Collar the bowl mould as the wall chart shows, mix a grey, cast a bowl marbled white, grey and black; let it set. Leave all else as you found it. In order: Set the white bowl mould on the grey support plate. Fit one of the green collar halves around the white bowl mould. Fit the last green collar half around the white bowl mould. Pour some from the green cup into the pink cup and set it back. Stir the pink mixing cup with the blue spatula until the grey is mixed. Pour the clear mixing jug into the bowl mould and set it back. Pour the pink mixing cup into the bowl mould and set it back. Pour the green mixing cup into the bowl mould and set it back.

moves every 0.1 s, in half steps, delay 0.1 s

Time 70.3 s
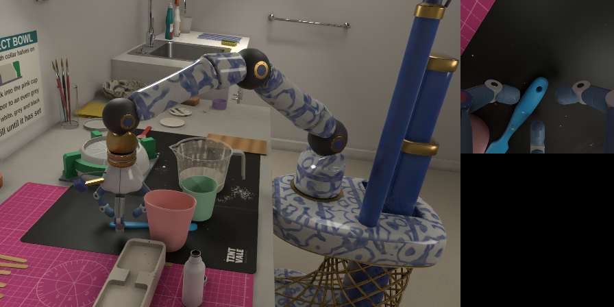C524 R452630436500600500485500599046t500469633i527515632m473516632e515547482

R500510500
R501510502
R501512502
R500510500
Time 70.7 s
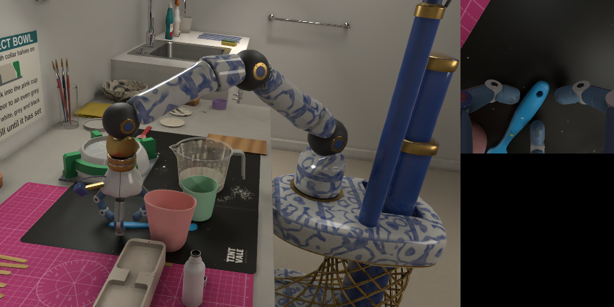C524 R452633436500600500485500599046t500469633i527515632m473516632e515547482

R500510500
R500510500
R500500500
Rm500500501
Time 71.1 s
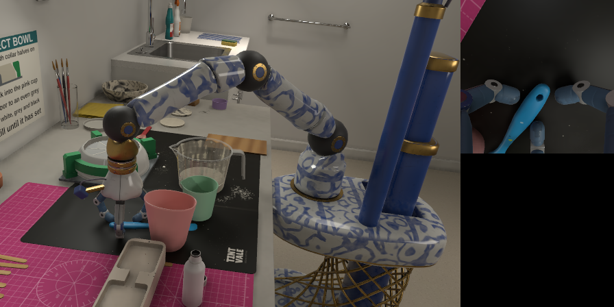C524 R452634436500600500485500599046t500469632i527515632m473516632e515548481

Rt500499500
hold
hold
hold
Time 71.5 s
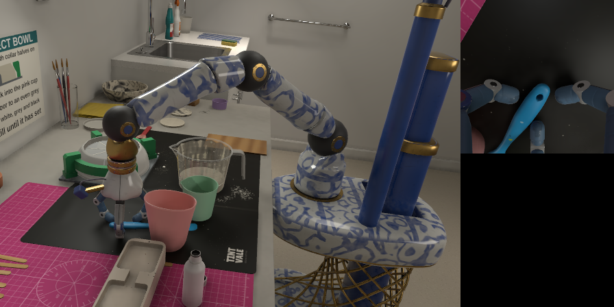C524 R452634436500600500485500599047t500469633i527515632m473516632e515548481

Ri499500500m501499501
Rt500506500i494497500m505497500
R500500500t500511500i490494500m510494500
Ri490494500m510494500
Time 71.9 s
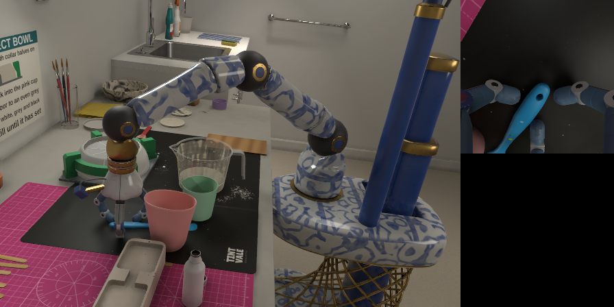C524 R452634436500600500485500599040t500472633i524514632m476514633e515548481

Rt500511500i490494500m510494500
Rt500500499i497498498m503498498
Rt500505495i493495493m508494493
Rt500510491i488492487m513491487
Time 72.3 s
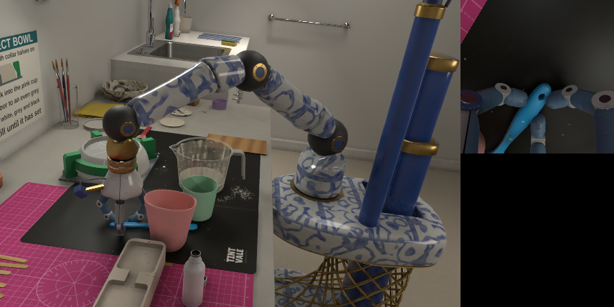C524 R452634436500600500485500599025t500478633i516510632m483511633e515548481

Ri489492491m512491490
Rt500513494i489491493m511490492
Ri492490495m508490495
Rt500513494m507489495
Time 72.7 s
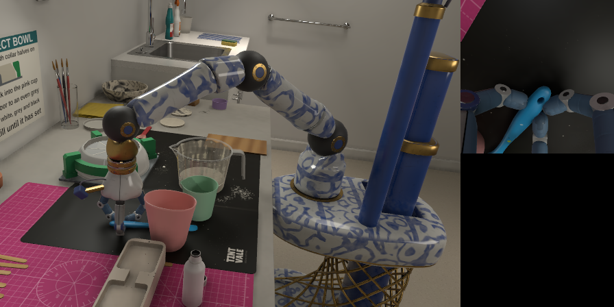C524 R452634436500600500485500599017t500479631i510509629m489510629e515548481

Ri493490493m507489493
hold
Ri493489492m506488492
hold
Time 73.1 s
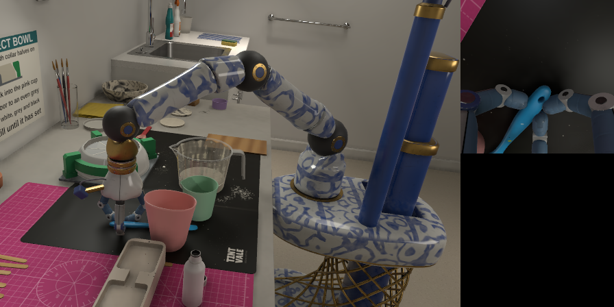C524 R452634436500600500485500599017t500480631i510509630m490510630e515548481

R500492500
R500480500
R496464501501500502500t500513492i494489493
R490452503500500506500
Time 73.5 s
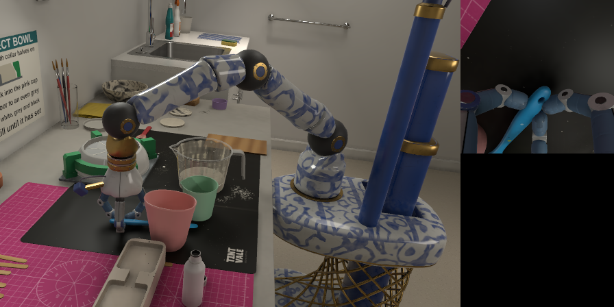C524 R452631436500600500485500599016t500480631i510509630m490509630e515547482

R485438506499500511500
R483424507498500515500t500511495i495488493m505488492
R483410507497500518500
R485400504497500520500
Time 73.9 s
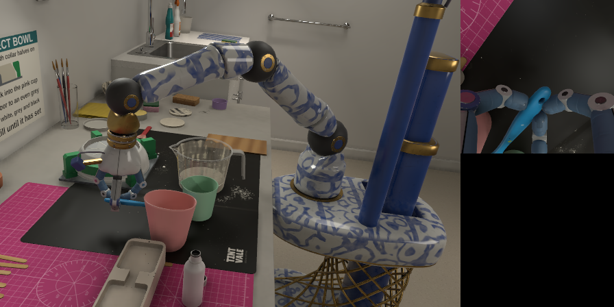C524 R448617437491600499485500599016t500480630i510509630m490509630e519542483

R490390503495496524500
R499384498490492530500
R513390494483484534500i496488493m504487492
R526408488478474538500
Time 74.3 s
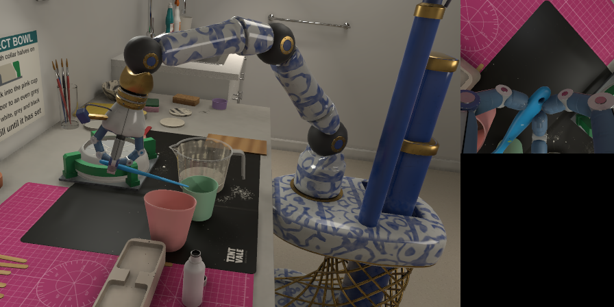C524 R446594437472596492481503598016t500480630i510509630m490509630e528532487

R534428482471466537500
R538440481469462536500
R538448479469460536500
R538452479471460536500
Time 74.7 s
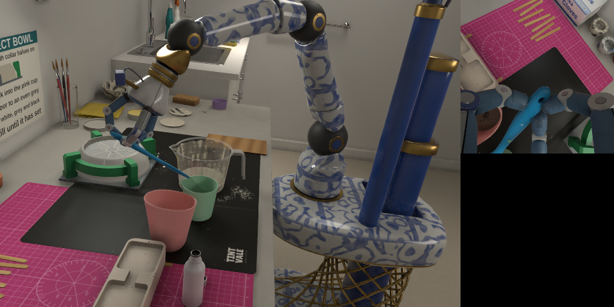C524 R453579432453581464455513588016t500480630i510508630m489509630e546518499

R538452479470460534500i497487494m503487493
R536454481470462534500
R534456480470462534500
R534454480470460534500e514496533
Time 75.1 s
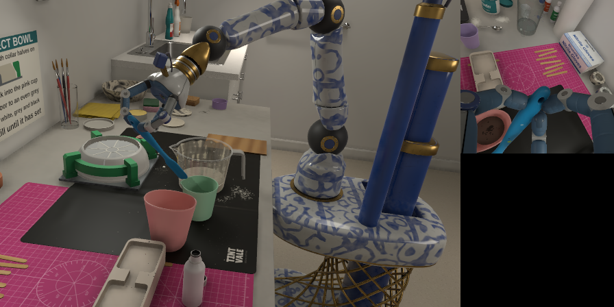C524 R461569427450558436429515569016t500480630i510508630m489509630e559513507

R531452477468458534500e501500531
R531450478468460534500e489504526
R532458474470464532500e478506523
R533472476475468528500
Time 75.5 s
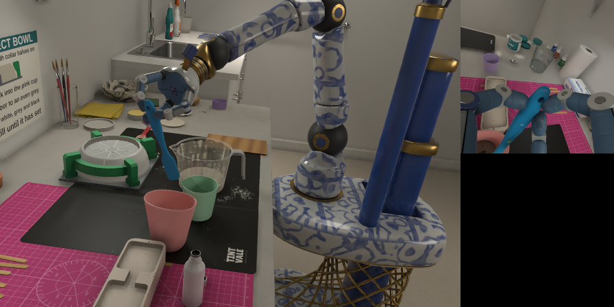C524 R468560421460532414411506545016t500480630i510508630m489509630e561513513

R529494479481478520500
R526512482490488509500
R519518486
hold
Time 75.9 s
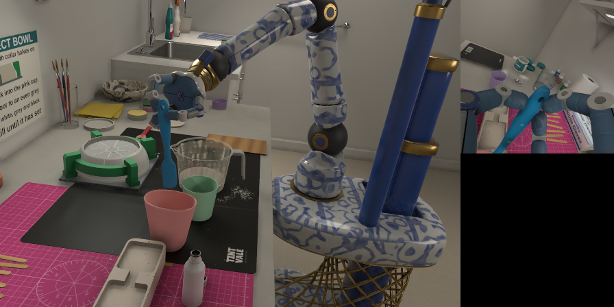C524 R475559417468518407405500532016t500480630i510508630m489509630e557514516

hold
hold
hold
R499526496
